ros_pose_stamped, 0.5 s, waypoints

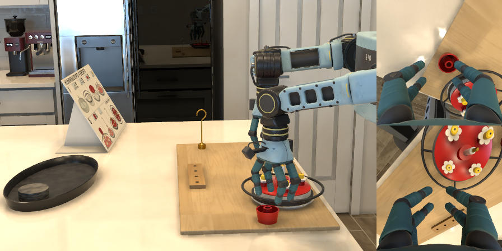R 398 25 139, 0 0 -100, 63 77 0, 24, tips 19 -20 131, 19 20 131, -19 19 131, -19 -19 131. L 423 286 93, 0 0 -100, 49 -87 0, 54, tips 19 35 131, 19 -35 131, -19 -34 131, -19 35 131. Base. Camera 664 1528 567, -3 -97 -24, -100 4 -2
right_pose: {position: {x: 0.3980, y: 0.0250, z: 0.1387}, orientation: {x: 0.337, y: 0.941, z: 0.002, w: 0.002}}
right_gripper: {position: 0.0241}
right_thumb: {thumb_x: 0.0185, thumb_y: -0.0202, thumb_z: 0.1310}
right_index: {index_x: 0.0186, index_y: 0.0202, index_z: 0.1313}
right_middle: {middle_x: -0.0186, middle_y: 0.0192, middle_z: 0.1309}
right_ring: {ring_x: -0.0186, ring_y: -0.0193, ring_z: 0.1310}
left_pose: {position: {x: 0.4234, y: 0.2858, z: 0.0926}, orientation: {x: 0.968, y: 0.252, z: -0.002, w: 0.000}}
left_gripper: {position: 0.0536}
left_thumb: {thumb_x: 0.0186, thumb_y: 0.0352, thumb_z: 0.1314}
left_index: {index_x: 0.0186, index_y: -0.0347, index_z: 0.1311}
left_middle: {middle_x: -0.0186, middle_y: -0.0345, middle_z: 0.1314}
left_ring: {ring_x: -0.0186, ring_y: 0.0350, ring_z: 0.1310}
base: {forward: 0.0000, left: 0.0000, turn_left: 0.000}

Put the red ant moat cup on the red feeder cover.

right_pose: {position: {x: 0.4304, y: -0.0959, z: 0.1600}, orientation: {x: 0.337, y: 0.941, z: -0.001, w: 0.001}}
right_gripper: {position: 0.0232}
right_thumb: {thumb_x: 0.0185, thumb_y: -0.0202, thumb_z: 0.1313}
right_index: {index_x: 0.0186, index_y: 0.0204, index_z: 0.1312}
right_middle: {middle_x: -0.0186, middle_y: 0.0187, middle_z: 0.1309}
right_ring: {ring_x: -0.0186, ring_y: -0.0195, ring_z: 0.1310}
left_pose: {position: {x: 0.4352, y: 0.2655, z: 0.0752}, orientation: {x: 0.917, y: 0.400, z: 0.000, w: 0.002}}
left_gripper: {position: 0.0538}
left_thumb: {thumb_x: 0.0186, thumb_y: 0.0354, thumb_z: 0.1314}
left_middle: {middle_x: -0.0186, middle_y: -0.0348, middle_z: 0.1315}
left_ring: {ring_x: -0.0186, ring_y: 0.0353, ring_z: 0.1310}
base: {forward: -0.0001, left: 0.0001, turn_left: 0.000}
